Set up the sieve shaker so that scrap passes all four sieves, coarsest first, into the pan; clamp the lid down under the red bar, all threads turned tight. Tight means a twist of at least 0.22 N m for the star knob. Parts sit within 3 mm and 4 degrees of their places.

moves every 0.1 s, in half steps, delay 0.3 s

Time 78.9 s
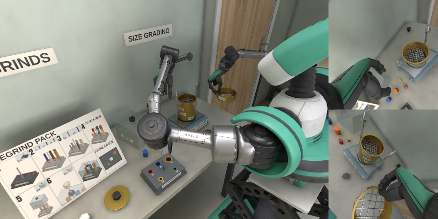C534 R566623471526595484421530554000t515540624i523553625m506555625r490543556l478542551e658586478 L495609438506597479543478412048t515485624i523422625m506422625r490460566l479461560e487592354

R407496442e394478485 L446550415506486502500
R407508462 L446548415506486502500
R410514486500500500500 L448550415504488504500
R414514516 L450550415504488504500
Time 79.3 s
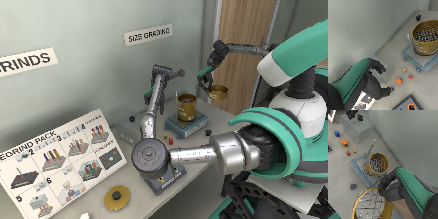C534 R549615460528595485421531553000t515540624i523553625m506555625r490543556l478542551e638579478 L484620420505598483551483416048t515484624i523422625m506422625r490460566l479461560e485596331

R421510538500500500500 L448550415504488502500
R429508550 L448550415506486502500
R435506552 L448550415506486504500
R443506551 L448548415506488504500
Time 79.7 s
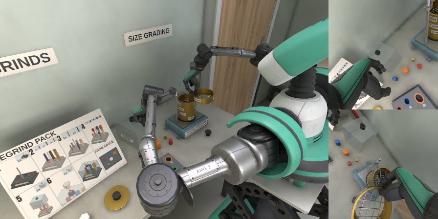C534 R531617458528595485422532553000t515540624i523553625m506555625r490543556l478542551e619578473 L473630403505599487559487420048t515485624i523422625m506422625r490460566l479461560e491595308

R451506547e459500477 L448548415506488504500e549474441
R467512537e472500483 L448550415506486502500
R481516524 L448550415506486502500
R492512514 L446548415506486504500
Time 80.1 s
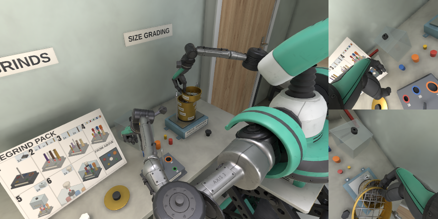C534 R518619468529595485422532553000t515540624i523553625m506555625r490543556l478542551e608580468 L462641385503600492566492426048t515485624i523422625m506422625r490460566l479461560e501589291

R498506506 L448550415504488504500
R500500502 L450550419504488504500
L454548425504488504500
L465540441504490502500
